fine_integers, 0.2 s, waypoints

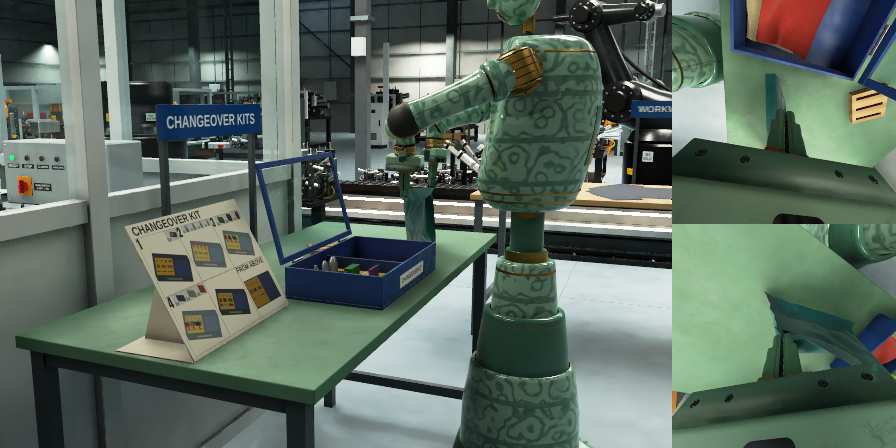R 341 -271 223, 5 11 -99, -57 82 6, 2. L 372 14 222, 2 -10 -99, 99 -10 3, 2. Base. Camera -100 2101 504, 31 -93 -17, -95 -32 -1
34087,-27057,22332,-9040,29182,1402,197,37207,1414,22214,22689,20428,-764,178,0,0,0

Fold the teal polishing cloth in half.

36488,-27318,21186,-8973,28849,1138,0,39616,1242,21072,22656,20425,-719,0,4,3,0
